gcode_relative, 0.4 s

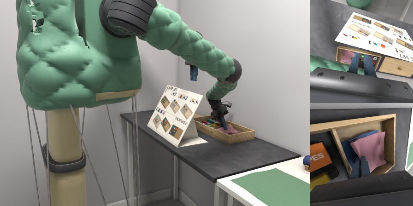R 807 138 38, 0 -56 -83, -1 -83 56, 4. L 604 173 342, 0 0 -100, 1 100 0, 16. Base. Camera -260 -1079 537, 44 87 -21, 89 -45 -1

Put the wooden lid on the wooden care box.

T1 G91 G1 X0.0 Y0.0 Z0.0 A0.0 B0.0 C0.0 S15.8
T2 G91 G1 X0.0 Y-0.3 Z0.0
